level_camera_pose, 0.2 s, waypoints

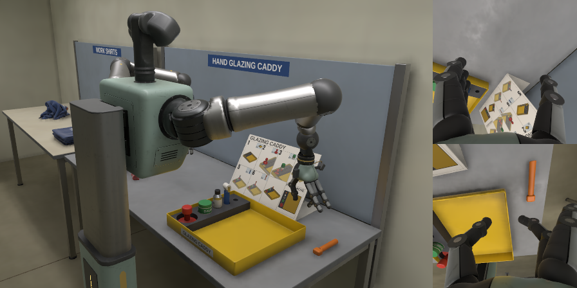R 323 599 1225, 0 100 -1, 59 -1 -81, 48, tips 0 -34 145, 23 99 132, 0 32 147, -23 99 133. L -106 534 1687, 13 98 11, 35 -15 92, 126, tips 0 76 145, 23 -74 147, 0 -74 147, -23 -74 147. Base. Camera 772, 0 30 95, 100 -1 0
R581650556500600499559499419048t500500500i500500500m500500500r500500500 L473634672513598511535485592126t500500500i500500500m500500500r500500500 B500500500

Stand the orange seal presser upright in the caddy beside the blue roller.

R589654549502600500560499420048i500504496r500503497 L474634672
